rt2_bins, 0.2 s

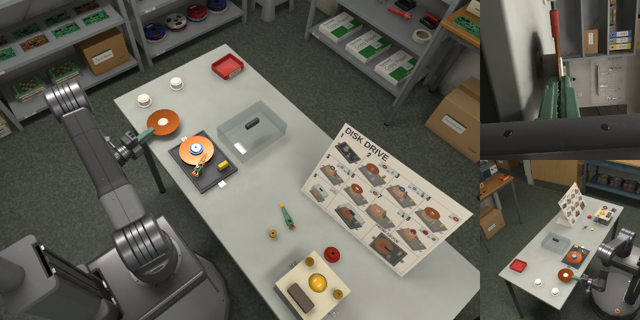R 308 447 30, 99 17 0, 0 0 100, 1. Base. Camera 81 -389 1100, 33 41 -85, 79 -62 1

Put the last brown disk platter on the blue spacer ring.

0 128 128 128 128 128 128 255 128 128 128
